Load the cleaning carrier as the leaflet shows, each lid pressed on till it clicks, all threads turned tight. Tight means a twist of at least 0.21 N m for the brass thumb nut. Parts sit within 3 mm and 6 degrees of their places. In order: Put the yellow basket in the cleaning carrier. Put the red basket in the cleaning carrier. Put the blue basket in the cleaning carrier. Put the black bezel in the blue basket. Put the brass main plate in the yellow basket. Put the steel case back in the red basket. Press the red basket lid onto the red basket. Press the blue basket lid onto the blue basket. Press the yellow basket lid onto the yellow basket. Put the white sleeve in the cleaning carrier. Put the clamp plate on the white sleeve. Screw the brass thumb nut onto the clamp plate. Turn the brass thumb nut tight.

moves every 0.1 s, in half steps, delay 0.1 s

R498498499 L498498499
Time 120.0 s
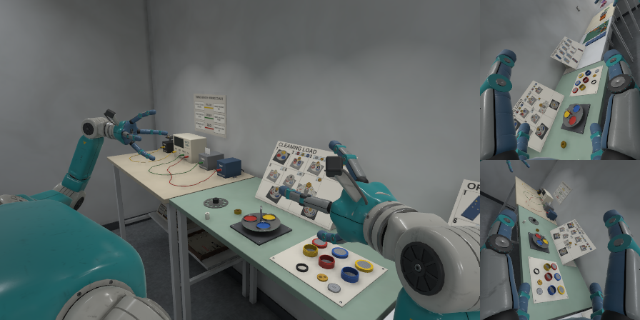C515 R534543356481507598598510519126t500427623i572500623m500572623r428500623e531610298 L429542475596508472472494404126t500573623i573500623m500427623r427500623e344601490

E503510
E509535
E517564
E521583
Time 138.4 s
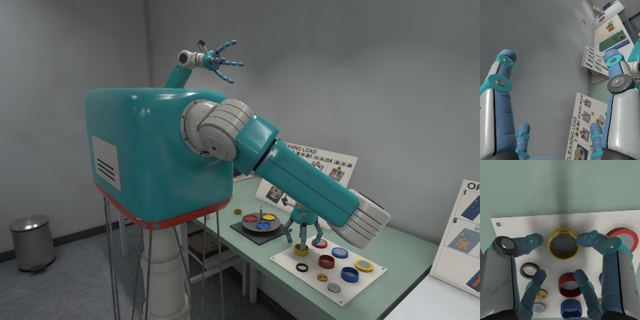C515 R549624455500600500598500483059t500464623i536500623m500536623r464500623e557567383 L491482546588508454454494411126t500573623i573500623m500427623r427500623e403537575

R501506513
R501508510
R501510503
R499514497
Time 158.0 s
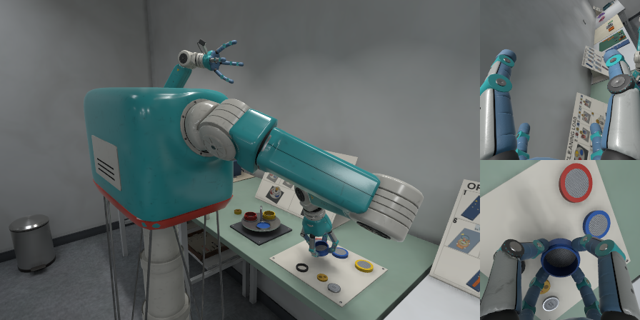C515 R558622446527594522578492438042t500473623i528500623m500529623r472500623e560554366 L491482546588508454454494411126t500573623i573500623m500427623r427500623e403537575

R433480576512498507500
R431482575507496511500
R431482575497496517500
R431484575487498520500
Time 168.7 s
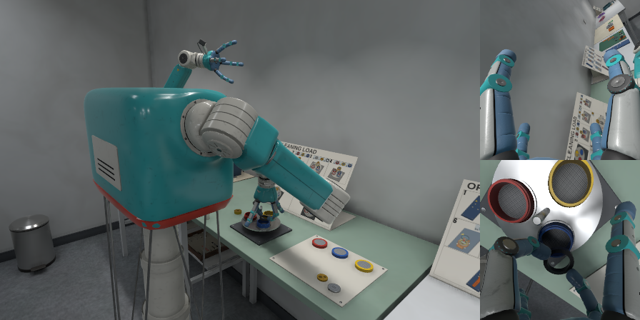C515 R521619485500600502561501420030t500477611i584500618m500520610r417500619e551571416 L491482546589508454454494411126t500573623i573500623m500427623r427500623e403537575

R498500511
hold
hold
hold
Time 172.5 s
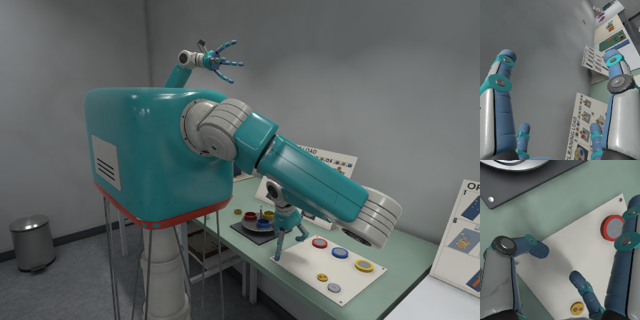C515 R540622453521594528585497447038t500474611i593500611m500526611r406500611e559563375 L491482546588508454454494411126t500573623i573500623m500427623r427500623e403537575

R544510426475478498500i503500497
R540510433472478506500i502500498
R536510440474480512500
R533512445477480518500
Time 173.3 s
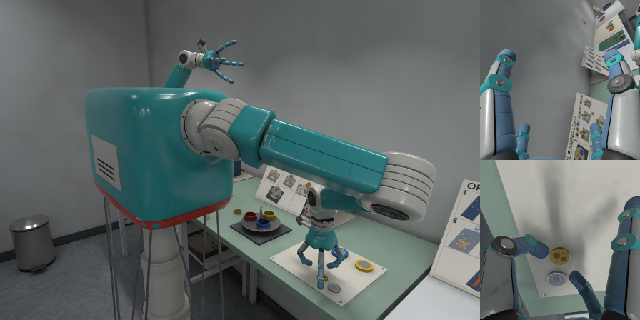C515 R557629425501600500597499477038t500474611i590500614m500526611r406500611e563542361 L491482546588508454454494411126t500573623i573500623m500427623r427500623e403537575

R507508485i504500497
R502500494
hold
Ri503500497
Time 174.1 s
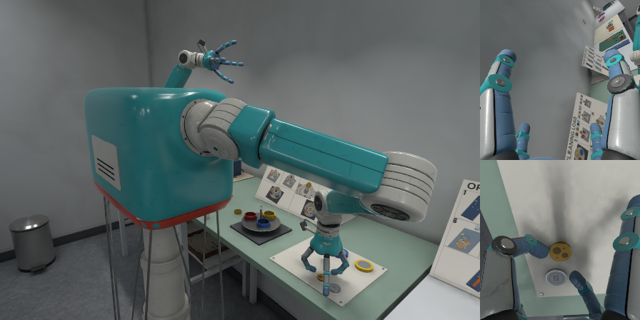C515 R558631424500600499598500479038t500474611i593500612m500526611r406500611e562542361 L491482546588508454454494411126t500573623i573500623m500427623r427500623e403537575

R499522502
R500520500i502500498
R500514500i502500498
R498506499i502500498
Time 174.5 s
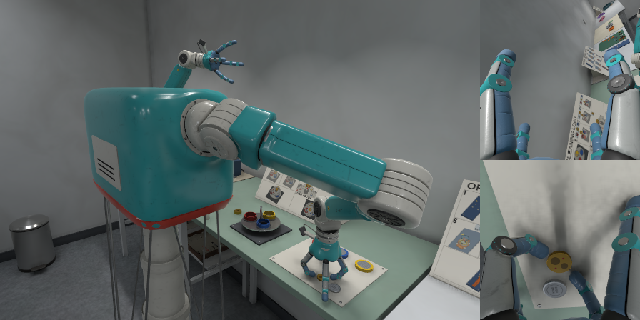C515 R558636424500600499598500479038t500474611i592500613m500526611r406500611e562545362 L491482546588508454454494411126t500573623i573500623m500427623r427500623e403537575

Ri503500497
R497500498499500502500i504500497
Ri505500496m500501501r497500497
hold
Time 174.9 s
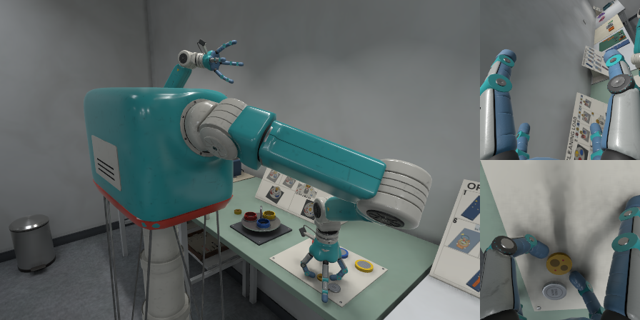C515 R558636424500600500598500479038t500474611i593500611m500526611r406500611e562546362 L491482546588508454454494411126t500573623i573500623m500427623r427500623e403537575

Rt500504500i504500496m500497501r498500498
Rt500505500i502500498m500496501
hold
Rt500504500m500496500
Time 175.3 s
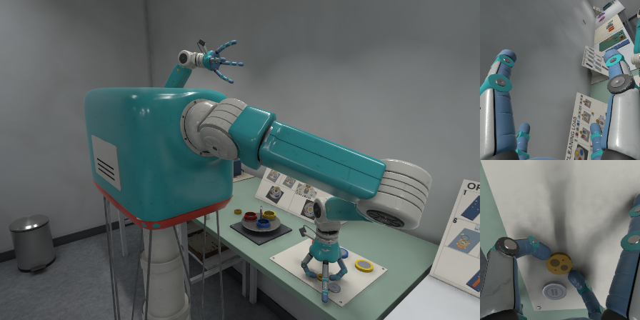C515 R558636424500600499598500479031t500478611i596500608m500523611r407500611e562546362 L491482546588508454454494411126t500573623i573500623m500427623r427500623e403537575

Rm500496500r497500497
R498500499t500503500m500496500
Rt500499500m500500501
Rt500501499i498500502m500497499r498500498
Rt500502498i495500504m500496498r501500501
Rt500503498m500495498r503500502
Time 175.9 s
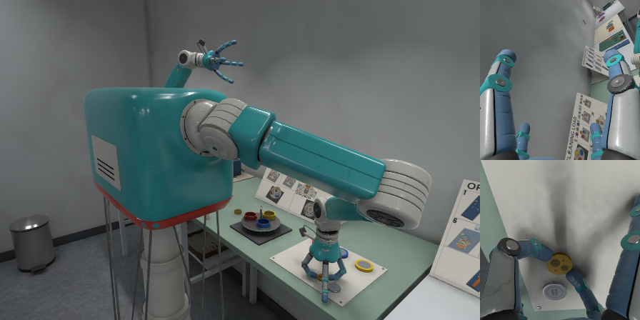C515 R558636424499600499598501479026t500480611i595500610m500520610r408500612e562546362 L491482546588508454454494411126t500573623i573500623m500427623r427500623e403537575

Ri495500504r504500503
Rt500503499i495500504
Ri495500504r505500503
Ri495500504r505500503
Ri495500504r505500503
R499496502500500500500i495500504m500495498r505500503
R496484510
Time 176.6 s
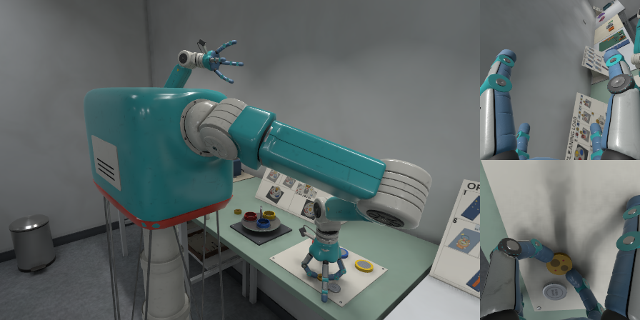C515 R558636424499600499598501479025t500481610i592500612m500519610r413500616e562546362 L491482546588508454454494411126t500573623i573500623m500427623r427500623e403537575

R494474520502500497500i497500502r503500502
R494468536509496486500t500504498m500494497
R491468548514494478500t500505498i499500500r501500500
R486470560519494474500i497500502m500493496r502500501
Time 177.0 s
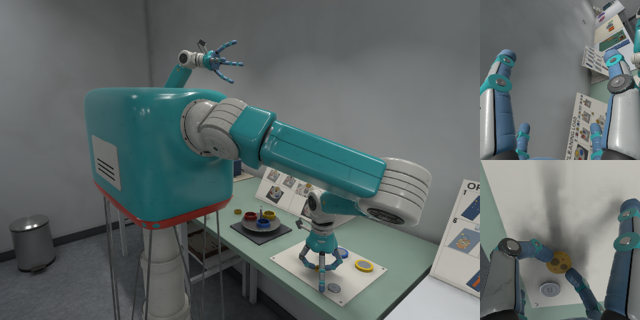C515 R557631431506600504598495480025t500481611i588500615m500519610r417500618e563545364 L491482546588508454454494411126t500573623i573500623m500427623r427500623e403537575

R485474569522492473500t500506497i495500503m500491496r503500502
R481474578522490476500t500507496i494500503m500490495r504500502
R480474587523488482500i495500503r505500502
R479476593519488488500i494500503
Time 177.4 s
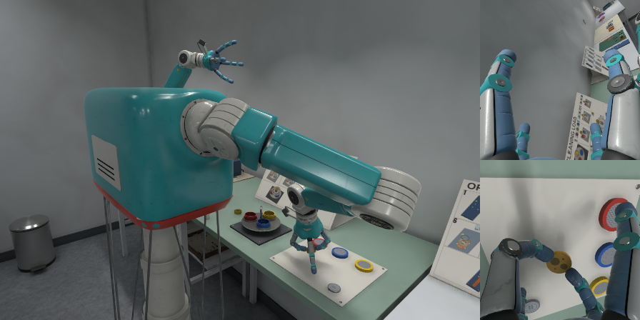C515 R553625447523595521597480485024t500481611i582500618m500519611r420500620e563551370 L491482546588508454454494411126t500573623i573500623m500427623r427500623e403537575

R478478598513488494500i494500503r503500501
R476480598510488499500
R474480597506486502500
R471482598502486504500
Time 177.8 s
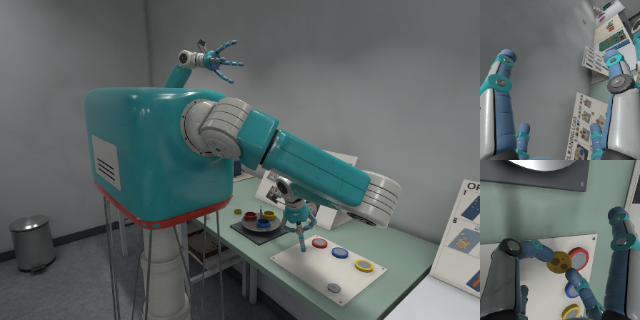C515 R549621470524592532597478492024t500481611i576500621m500519611r424500621e563557385 L491482546589508454454494411126t500573623i573500623m500427623r427500623e403537575

R470484597498488506500
R468486596489488510500
R467486590479488515500
R462490578473490516500
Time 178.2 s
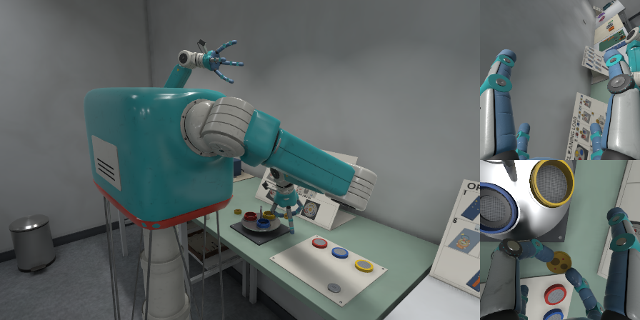C515 R541618494513596526599485504024t500481611i576500622m500519611r424500621e561557413 L491482546589508454454494411126t500573623i573500623m500427623r427500623e403537575

R461492565472490515500
R458496547470492514500
R456500532472494511500
R459502512481496507500
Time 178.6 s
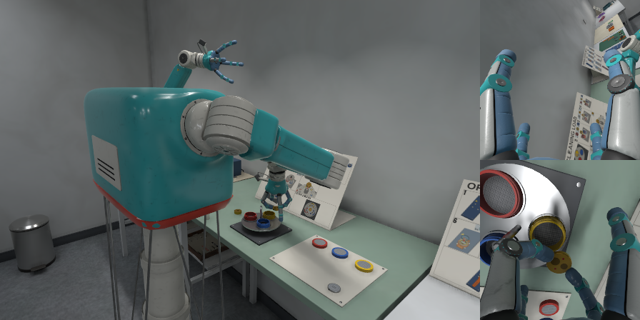C515 R532618505502600505599497512024t500481611i576500622m500519611r424500621e552554434 L491482546589508454454494411126t500573623i573500623m500427623r427500623e403537575

R467502496491498504500
R482502491
hold
R498498499500500500500
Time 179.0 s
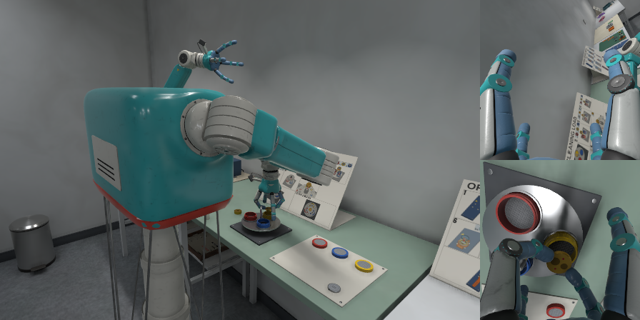C515 R528619504500600500599500513024t500481611i576500622m500519611r424500621e550555436 L491482546588508454454494411126t500573623i573500623m500427623r427500623e403537575

hold
hold
R502504501
R503512502
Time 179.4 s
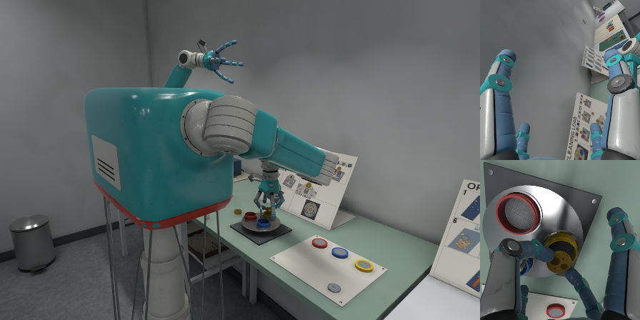C515 R528619504500600500599500513024t500481611i576500622m500519611r424500621e550555436 L491482546588508454454494411126t500573623i573500623m500427623r427500623e403537575

R502516501
R500514500
R498510499
R498506499
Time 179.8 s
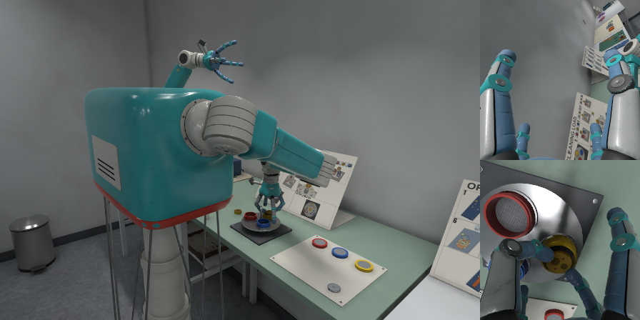C515 R528623504500600500599500513024t500481611i576500622m500519611r424500621e549556436 L491482546588508454454494411126t500573623i573500623m500427623r427500623e403537575

hold
Rt500505497m500492495
Rt500502499m500497499
Rt500499500m500501500
Rt500498500m500502500
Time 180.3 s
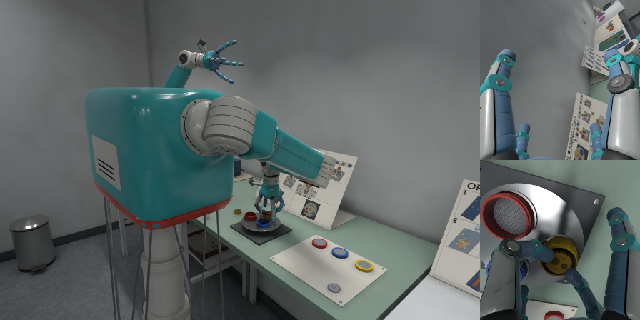C515 R528624505500600500599500513024t500481611i576500622m500519611r424500621e549557436 L491482546588508454454494411126t500573623i573500623m500427623r427500623e403537575

Rt500496500m500504500
Rt500496500m500504500
Ri503500499m500504500r497500499
Rm500502500
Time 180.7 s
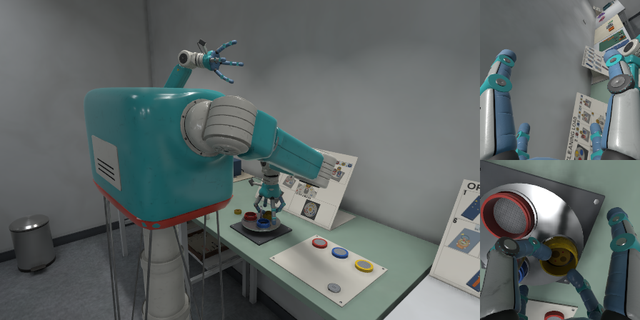C515 R528623505500600500599500513033t500477611i577500621m500523611r423500621e549557436 L491482546588508454454494411126t500573623i573500623m500427623r427500623e403537575

Ri503500498r497500498
Ri510500494r490500494
Rr491500495
Rr493500496
Ri503500498r497500498
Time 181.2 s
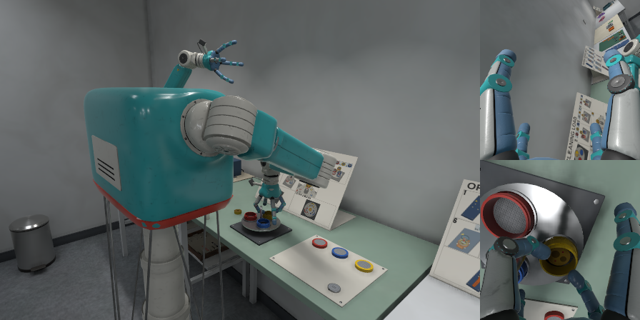C515 R528623505500600500599500513033t500476611i585500617m500523611r416500617e549557436 L491482546588508454454494411126t500573623i573500623m500427623r427500623e403537575

R501496498
R512482503
R525468506506500499500t500496500i503500498m500504500r497500498
R533464493516500494500i506500496m500505500r495500497
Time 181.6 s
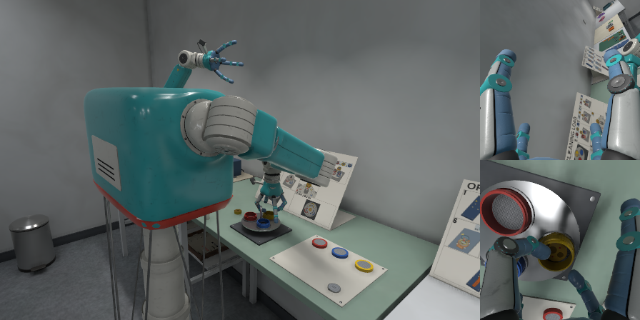C515 R531620505501600502599499513035t500476611i588500615m500524611r412500615e551555436 L491482546588508454454494411126t500573623i573500623m500427623r427500623e403537575

R537466476526500488500t500496500i507500495r494500496
R538474455532500487500i505500496r494500496e546502416
R537482441531500484500i503500497r496500497e543508399
R535488425529502480500
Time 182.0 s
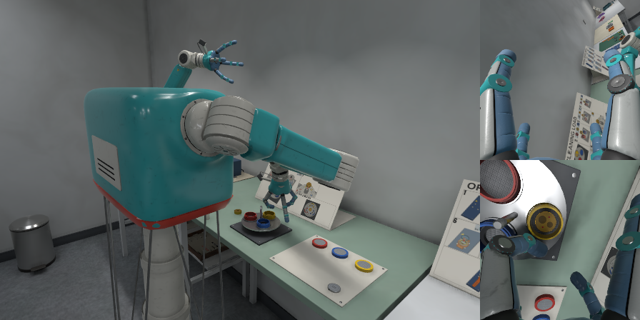C515 R540615497511597523598487511043t500472611i594500610m500528611r405500610e561554418 L491482546588508454454494411126t500573623i573500623m500427623r427500623e403537575

R536492414523502482500i503500498r499500499
R534498405514502485500i502500498
R530504403503502488500i503500497
R528508404496502491500
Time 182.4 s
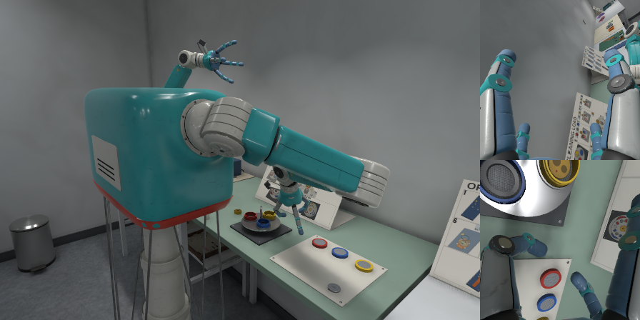C515 R547614480521592534596475508043t500472611i595500610m500528611r405500610e565554399 L491482546588508454454494411126t500573623i573500623m500427623r427500623e403537575

R526510403493502493500i501500499r498500498
R524512402492502495500
R524514402490502494500
R523516403490502494500
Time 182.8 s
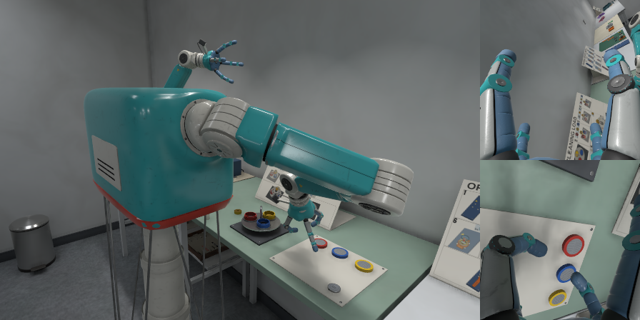C515 R554618455527592528595470508043t500472611i596500608m500528611r405500610e566548376 L491482546588508454454494411126t500573623i573500623m500427623r427500623e403537575

R520518404488502497500
R520520404481502504500
R519520406478502512500
R520520413477500521500
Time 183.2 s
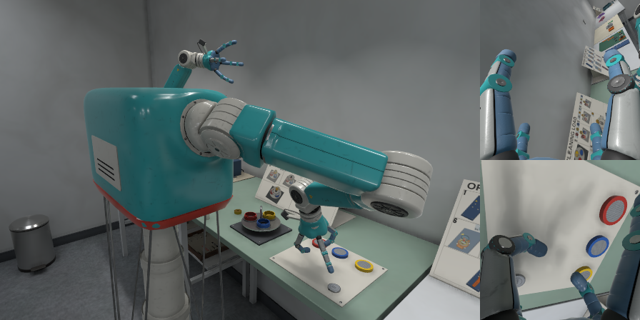C515 R558622436526595518595472510043t500472611i596500608m500528611r405500610e564543365 L491482546588508454454494411126t500573623i573500623m500427623r427500623e403537575

R517520421478500527500
R515518431483500527500
R513516442487500525500
R510516454491500518500
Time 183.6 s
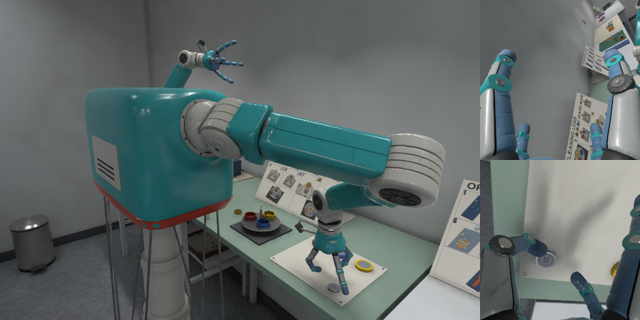C515 R561626419507600504599492513043t500472611i596500608m500528611r405500610e563534357 L491482546588508454454494411126t500573623i573500623m500427623r427500623e403537575

R507516467495500511500
R503510481
hold
hold
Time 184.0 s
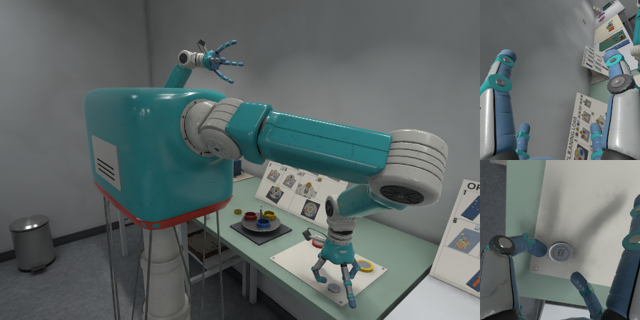C515 R562630413500600500599500513043t500472611i596500608m500528611r405500610e562532355 L491482546588508454454494411126t500573623i573500623m500427623r427500623e403537575

hold
R499504502
R501512503
R500518500
R498522499
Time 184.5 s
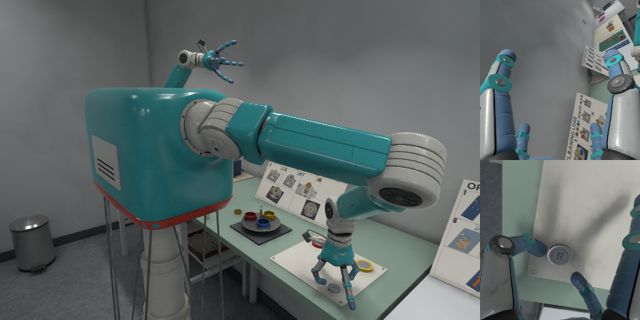C515 R562632414500600500599500513043t500472611i596500608m500528611r405500610e562534356 L491482546588508454454494411126t500573623i573500623m500427623r427500623e403537575

R498520499
R500514500
R500506500
hold
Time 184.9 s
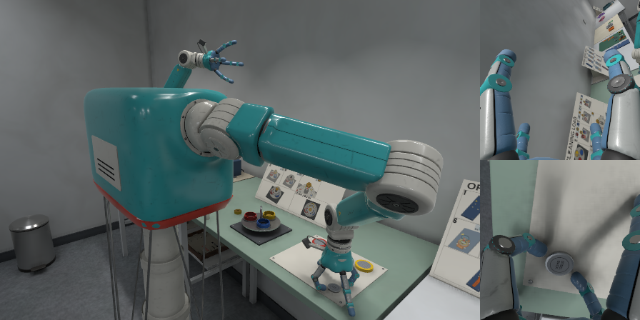C515 R562636414500600500599500513043t500472611i596500608m500528611r405500610e562537357 L491482546588508454454494411126t500573623i573500623m500427623r427500623e403537575

R498500499
hold
Rt500505500m500496500
Rt500506500
hold
Rt500504501m500496501
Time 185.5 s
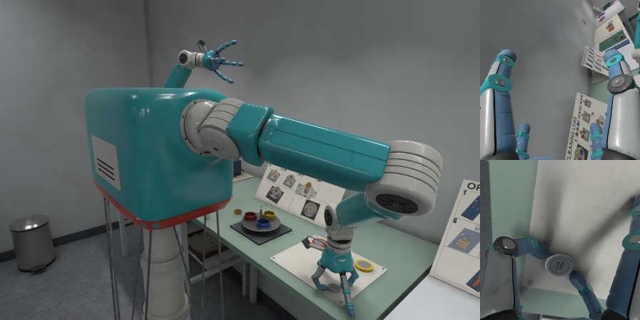C515 R562636414500600500599500513034t500477611i596500608m500525610r405500610e562537357 L491482546588508454454494411126t500573623i573500623m500427623r427500623e403537575

Rm500496501
Rt500502501m500496501
Rt500499500m500499500r499500499
Rt500501498i498500502m500496498r500500499
Rt500502498i495500504m500496497r503500503
Rt500503498m500495498r504500504
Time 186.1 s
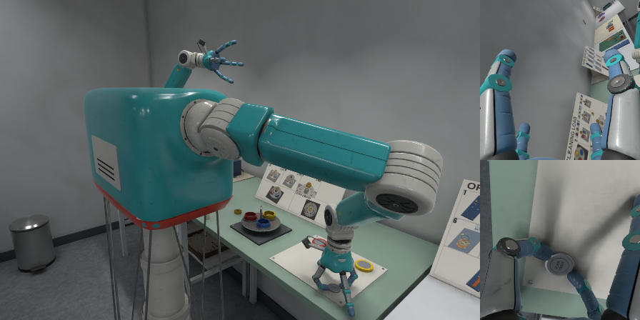C515 R562636414500600500599500513030t500478611i596500609m500522611r406500610e562537357 L491482546588508454454494411126t500573623i573500623m500427623r427500623e403537575

Ri495500504r504500503
Rt500502500i495500504m500497500
Rt500501500i495500504m500498500
Rt500502500i495500504m500497499
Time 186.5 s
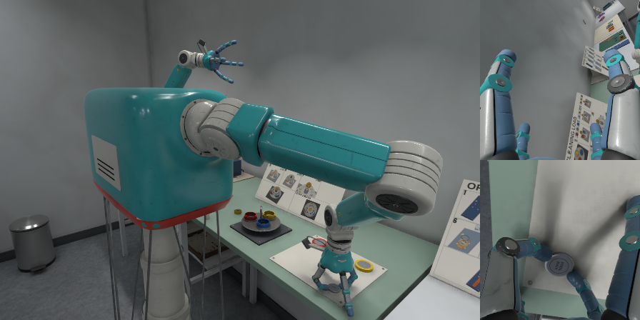C515 R562636414500600500599500513029t500479610i591500613m500522611r411500615e562537357 L491482546588508454454494411126t500573623i573500623m500427623r427500623e403537575

Rt500503499i495500504m500496498
R497496501m500495498
R490486508i496500503r501500500
R482476517499500497500i498500502
R471472531504500486500t500504498m500495498
